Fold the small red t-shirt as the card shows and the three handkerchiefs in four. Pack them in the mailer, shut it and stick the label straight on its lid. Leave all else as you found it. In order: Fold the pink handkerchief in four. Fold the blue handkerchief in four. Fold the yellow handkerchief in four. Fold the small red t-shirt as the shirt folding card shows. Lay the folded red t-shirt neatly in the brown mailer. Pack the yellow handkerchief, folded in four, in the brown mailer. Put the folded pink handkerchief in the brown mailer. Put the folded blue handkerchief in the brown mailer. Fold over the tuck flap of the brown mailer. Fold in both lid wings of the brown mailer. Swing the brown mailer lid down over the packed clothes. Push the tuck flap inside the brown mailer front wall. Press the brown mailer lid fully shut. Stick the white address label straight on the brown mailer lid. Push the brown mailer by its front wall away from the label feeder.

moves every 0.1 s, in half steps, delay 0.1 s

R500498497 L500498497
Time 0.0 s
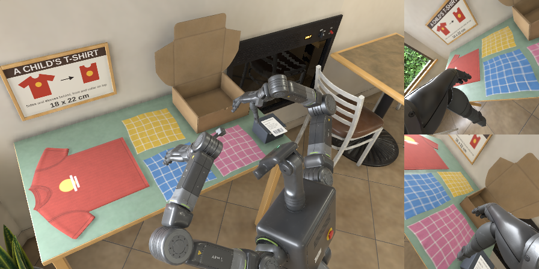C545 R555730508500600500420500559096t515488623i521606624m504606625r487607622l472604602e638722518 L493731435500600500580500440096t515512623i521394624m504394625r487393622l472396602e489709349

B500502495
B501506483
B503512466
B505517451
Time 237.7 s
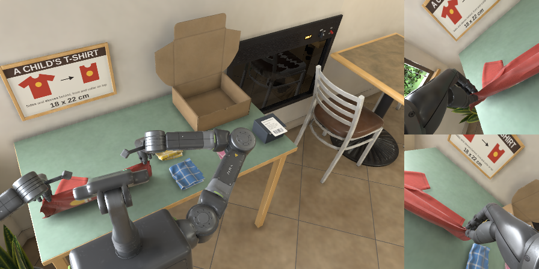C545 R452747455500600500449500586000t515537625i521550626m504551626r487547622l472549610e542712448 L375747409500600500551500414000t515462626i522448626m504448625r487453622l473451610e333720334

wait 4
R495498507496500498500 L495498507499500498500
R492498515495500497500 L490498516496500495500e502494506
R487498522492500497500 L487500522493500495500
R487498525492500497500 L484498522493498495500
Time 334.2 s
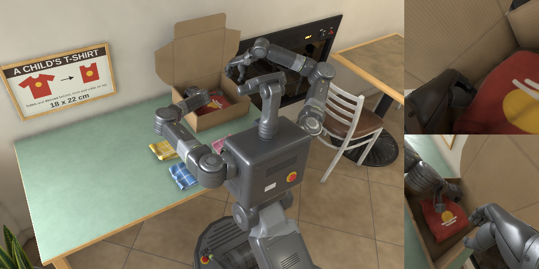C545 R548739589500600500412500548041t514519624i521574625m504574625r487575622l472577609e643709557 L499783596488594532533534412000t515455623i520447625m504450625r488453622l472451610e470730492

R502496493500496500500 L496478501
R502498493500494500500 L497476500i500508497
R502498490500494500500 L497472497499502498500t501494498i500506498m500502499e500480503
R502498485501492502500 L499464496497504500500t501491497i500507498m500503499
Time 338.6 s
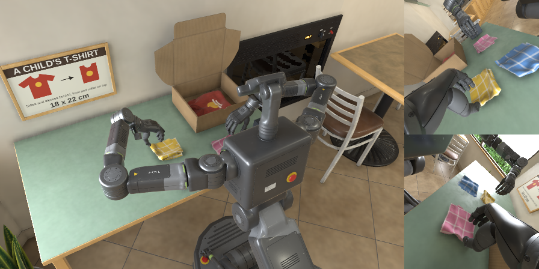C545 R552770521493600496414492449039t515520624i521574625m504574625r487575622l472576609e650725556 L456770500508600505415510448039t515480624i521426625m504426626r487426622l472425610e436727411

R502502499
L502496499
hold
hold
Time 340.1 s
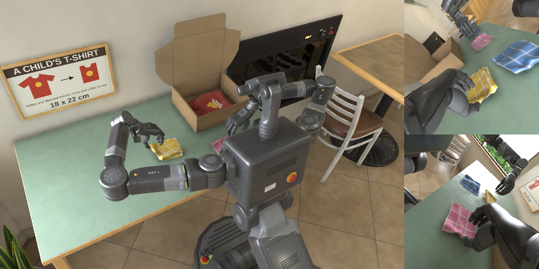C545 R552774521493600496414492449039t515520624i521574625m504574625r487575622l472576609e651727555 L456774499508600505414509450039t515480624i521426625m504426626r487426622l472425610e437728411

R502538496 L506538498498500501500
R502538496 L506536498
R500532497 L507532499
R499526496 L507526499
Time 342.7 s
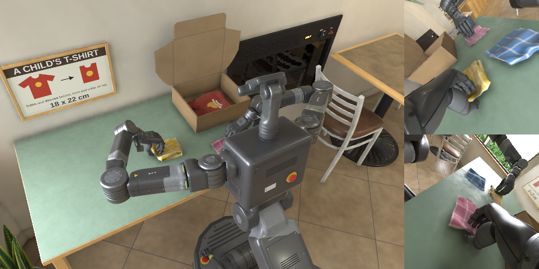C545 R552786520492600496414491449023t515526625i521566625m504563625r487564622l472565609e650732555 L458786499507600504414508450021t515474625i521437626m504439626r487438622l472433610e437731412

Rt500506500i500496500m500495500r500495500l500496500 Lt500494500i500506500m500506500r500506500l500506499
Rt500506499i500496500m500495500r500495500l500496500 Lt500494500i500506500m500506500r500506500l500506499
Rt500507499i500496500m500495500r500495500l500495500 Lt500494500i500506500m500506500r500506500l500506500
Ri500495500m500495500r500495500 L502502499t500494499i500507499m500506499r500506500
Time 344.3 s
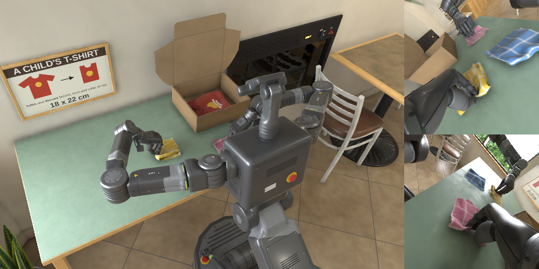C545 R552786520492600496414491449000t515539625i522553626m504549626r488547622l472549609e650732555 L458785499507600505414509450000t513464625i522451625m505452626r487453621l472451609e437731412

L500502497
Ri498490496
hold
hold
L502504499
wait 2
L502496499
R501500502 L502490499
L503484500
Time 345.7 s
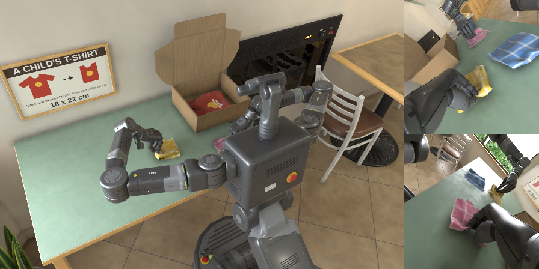C545 R552786520492600496414491449000t516539625i521553626m504549626r488547622l472549609e650732555 L459781499507600504414508450000t514463624i522452625m505452626r487453621l472451609e437730412

L507468505500498500500
L508466503
L510462505
L511456506498500501500
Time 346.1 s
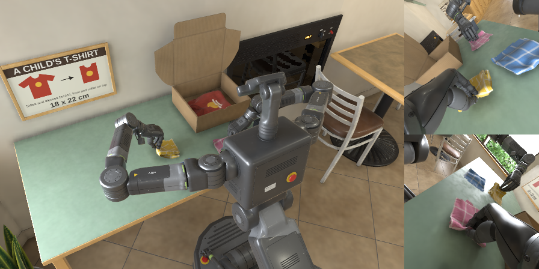C545 R552785520492600495414491449000t516539625i521553626m504549626r488547622l472549609e650732555 L460774500507600504414508449000t514463624i522452625m505452626r487453621l472451609e436728412

L512452508
L512450511
L513448512498500501500
L515444514
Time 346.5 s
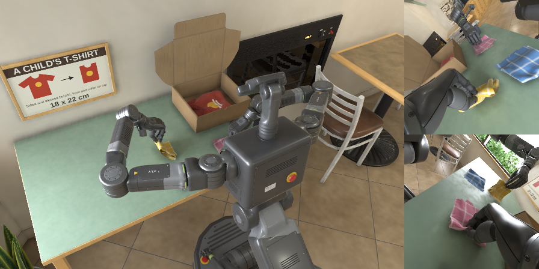C545 R552785520492600495414491449000t516539625i521553626m504549626r488547622l472549609e650732555 L462764503506600504414507449000t514463624i522452625m505452626r487453621l472451609e436726416

L514442517498500501500
L517440520e498478534
L520442523500500503500e498474531
L521444524
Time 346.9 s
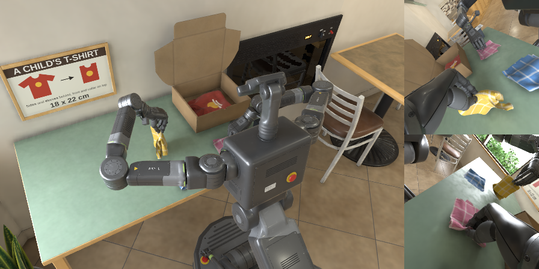C545 R552785520492600495414491449000t516539625i521553626m504549626r488547622l472549609e650732555 L465752507505600503414506449000t514463624i522452625m505452626r487453621l472451609e435722422

L522442528498500501500
L525440534498500501500
L527438543498500504500
L529436552
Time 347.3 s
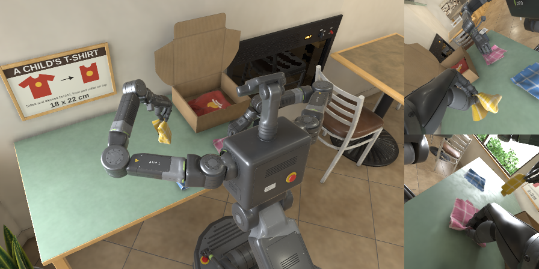C545 R552785520492600495414491449000t516539625i521553626m504549626r488547622l472549609e650732555 L469740514504600502414504449000t514463624i522452625m505452626r487453621l472451609e436717433

L533438559500500503500
R502498499 L533444562500500503500e522460577
L535448565500500503500e527460577
L537460564498500501500e530464572
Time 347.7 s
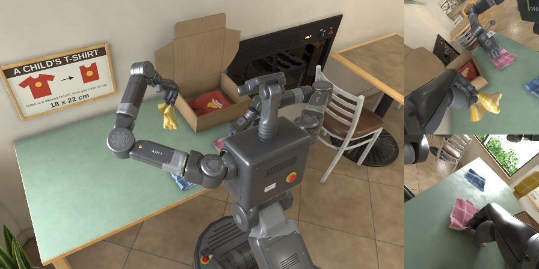C545 R552785520492600495414491449000t516539625i521553626m504549626r488547622l472549609e650732555 L476728527502600501414502449000t514463624i522452625m505452626r487453621l472451609e440709450

L537472564500500503500e533470572
L537484564500500503500
L538492562
L540498564
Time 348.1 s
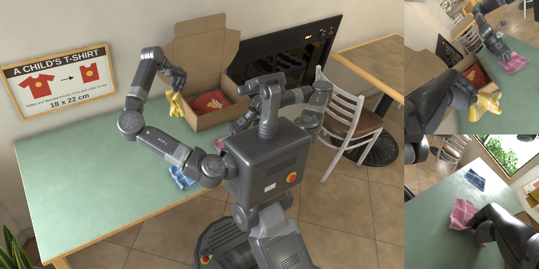C545 R552785520492600495414491449000t516539625i521553626m504549626r488547622l472549609e650732555 L484722541500600499414500449000t514463624i522452625m505452626r487453621l472451609e448704464

L541500565
L542500567
L542498564e552484560
L543498561
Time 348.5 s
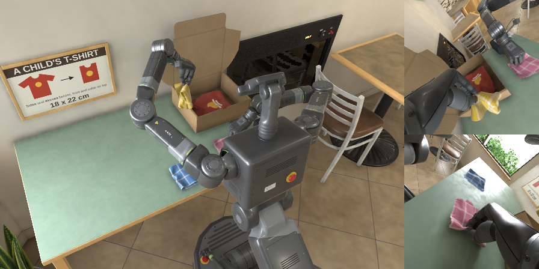C545 R552785520492600495414491449000t516539625i521553626m504549626r488547622l472549609e650732555 L492723555500600499414500449000t514463624i522452625m505452626r487453621l472451609e458703478

L543496555
L542498551
L541498544
L540500537
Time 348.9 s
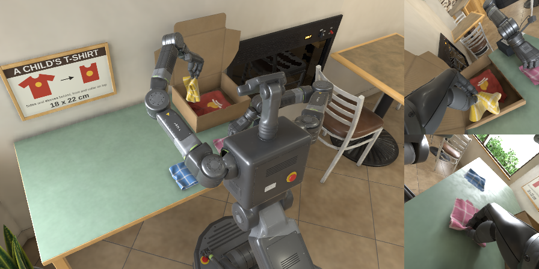C545 R552785520492600495414491449000t516539625i521553626m504549626r488547622l472549609e650732555 L502723568500600499414500449000t514463624i522452625m505452626r487453621l472451609e470701488

L536502532502500499500
L533506529503500497500
L534512526503500497500
L531514523503500497500
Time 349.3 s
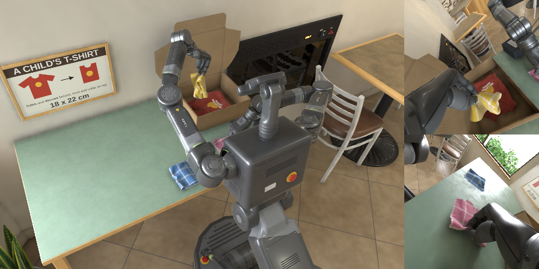C545 R552785520492600495414491449000t516539625i521553626m504549626r488547622l472549609e650732555 L510724575501600500414501449000t514463624i522452625m505452626r487453621l472451609e479702494

L530516522503500497500
L527516519503500497500
L526514515
L525512513503500497500
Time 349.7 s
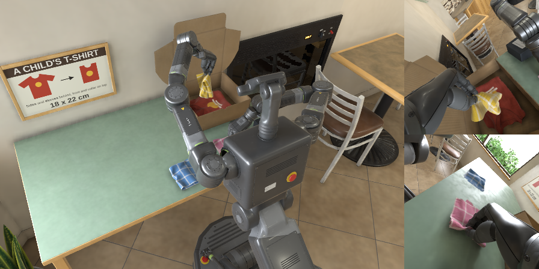C545 R552785520492600495414491449000t516539625i521553626m504549626r488547622l472549609e650732555 L516728581503600502414503449000t514463624i522452625m505452626r487453621l472451609e485704498

L520512511
L512508505
hold
hold
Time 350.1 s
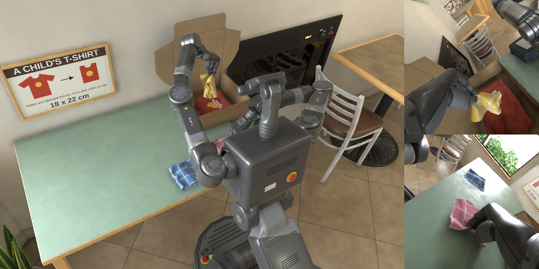C545 R552785520492600495414491449000t516539625i521553626m504549626r488547622l472549609e650732555 L520730583504600502414505449000t514463624i522452625m505452626r487453621l472451609e487705499

hold
hold
hold
L498498494e499494498
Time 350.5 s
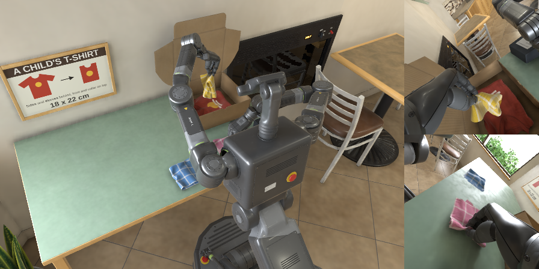C545 R552785520492600495415491449000t516539625i521553626m504549626r488547622l472549609e650732555 L520730583504600503414505449000t514463624i522452625m505452626r487453621l472451609e487705499

R497498497
hold
L500498494499500498500
hold
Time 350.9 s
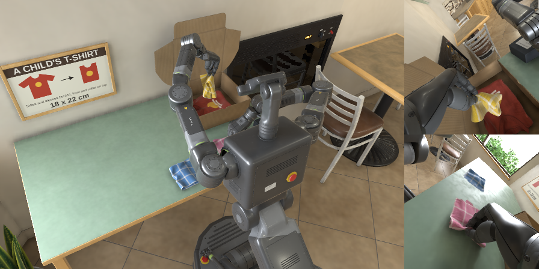C545 R552785520492600495414491449000t516539625i521553626m504549626r488547622l472549609e649732555 L520730583504600503414505449000t514463624i522452625m505452626r487453621l472451609e486704499

hold
hold
hold
hold
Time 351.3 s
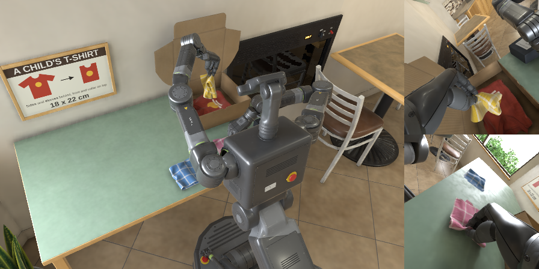C545 R552785520492600495414491449000t516539625i521553626m504549626r488547622l472549609e649732555 L520730583505600502414505449000t514463624i522452625m505452626r487453621l472451609e486704499

hold
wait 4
L500500494500490500500
L502500490500482500500
L504502486500478500500
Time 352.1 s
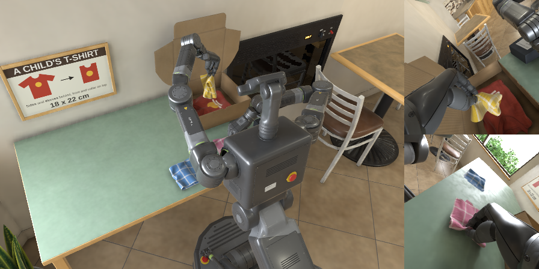C545 R552785520492600495414491449000t516539625i521553626m504549626r488547622l472549609e649732555 L520731582504600502416505445000t514463624i522452625m505452626r487453621l472451609e483705497

L505502485500476500500
L507502486500474500500
L507504486500474500500
L507504486500472500500e476480478
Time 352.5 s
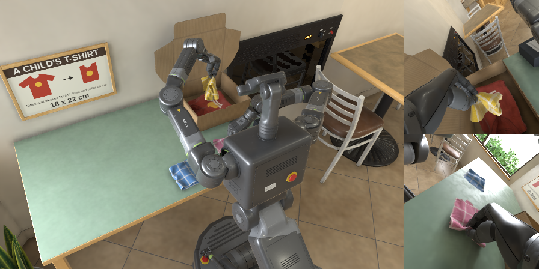C545 R552785520492600495414491449000t516539625i521553626m504549626r488547622l472549609e649732555 L521732580504600503428504431000t514463624i522452625m505452626r487453621l472451609e475704493

L505504485500470500500e479476479
L505504485500468500500
L505506485500468500500
L505508485500466500500
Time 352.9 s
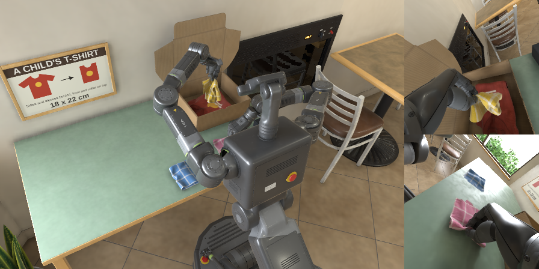C545 R552785520492600495414491449000t516539625i521553626m504549626r488547622l472549609e649732555 L523733577503600503445504417000t514463624i522452625m505452626r487453621l472451609e471699488

L507506486500464500500
L508506485500462500500
L508508485498462501500
L505510485498464501500e513466491
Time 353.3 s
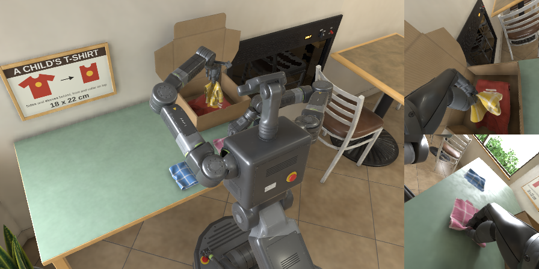C545 R552785520492600495414491449000t516539625i521553626m504549626r488547622l472549609e649732555 L524735575501600503469504405000t514463624i522451625m505452626r487453621l472451609e471692485

L507510486500464500500e518464493
L508512485499464498500
L510514484499466498500
R500500497 L507518483497468500500
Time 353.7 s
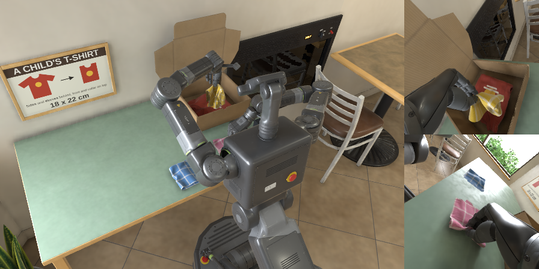C545 R552785520492600495414491449000t516539625i521553626m504549626r488547622l472549609e649732555 L526738572501600503495503400000t514463624i522451625m505452626r487453621l472451609e475686484

L507518483498466501500
L508520485498466501500
L508520485497466500500e531484508
L508520485497466500500e533484508
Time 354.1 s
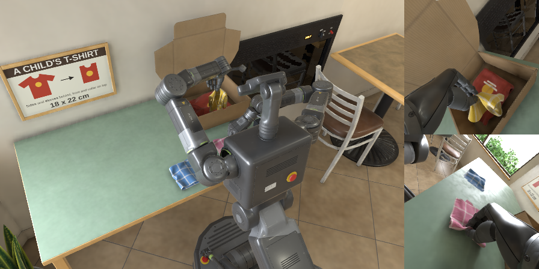C545 R552785520492600495414491449000t516539625i521553626m504549626r488547622l472549609e649732555 L527743569500600501520501402000t514463624i522451625m505452626r487453621l472451609e480683486

L505520488499464498500
L504520489499464498500
L502518493497466500500e524510519
L499516498497478500500e514522522
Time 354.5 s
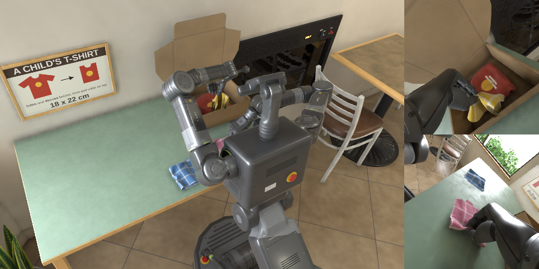C545 R552785520492600495414491449000t516539625i521553626m504549626r488547622l472549609e649732555 L529748567501600500544500410000t514463624i522451625m505452626r487453621l472451609e486682488

L494516505496490498500e502526517
L488512513495496497500e499524514
L486512520495498497500e493536517
L483510526495500497500e491546521
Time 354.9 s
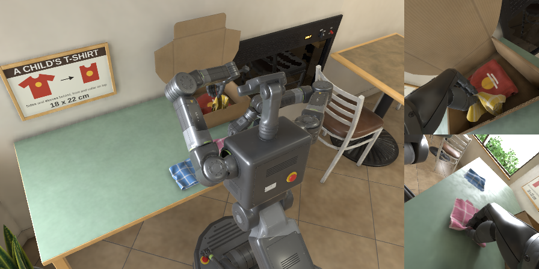C545 R552785520492600495414491449000t516539625i521553626m504549626r488547622l472549609e649732555 L527751570502600497552496415000t514463624i522451625m505452626r487453621l472451609e486688492

L482512529495500497500e493548519
L481512527495500497500e494548521
L483514526e499550520
L483516523495500497500e500546516
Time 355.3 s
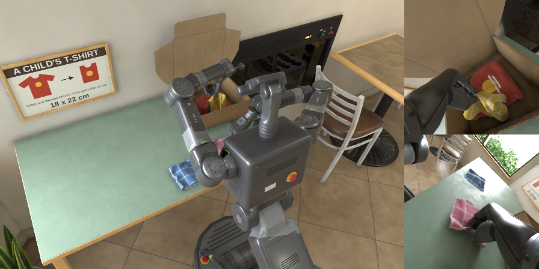C545 R552785520492600495414491449000t516539625i521553626m504549626r488547622l472549609e649732555 L524755576505600492551491415000t514463624i522451625m505452626r487453621l472451609e484699496

L484516522495500497500e503548516
L486522520493500495500e506550516
L486520520495500497500e509542513
L492510512e507526508
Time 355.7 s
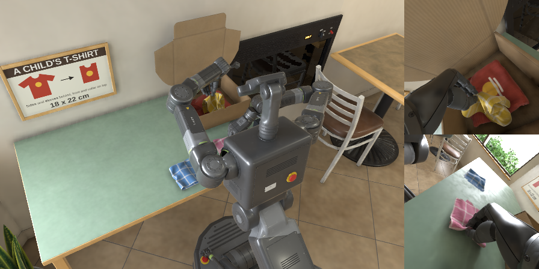C545 R552785520492600495414491449000t516539625i521553626m504549626r488547622l472549609e649732555 L520759581507599487551485415000t514463624i522451625m505452626r487453621l472451609e486708499

Le503512503
L497496497502500499500
L497494497
hold
